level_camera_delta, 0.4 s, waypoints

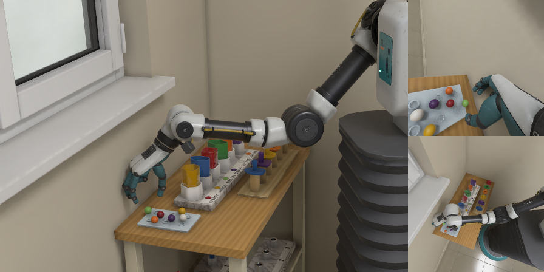R -185 746 1609, -5 99 13, -93 0 -38, 54, tips 15 12 124, 24 81 125, 6 81 125, -10 41 66, -22 39 59. Base. Camera 809, -2 34 94, 100 5 0

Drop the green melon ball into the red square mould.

R500506500500500500494t500506500i500494500m500494500l500500500 B500500500
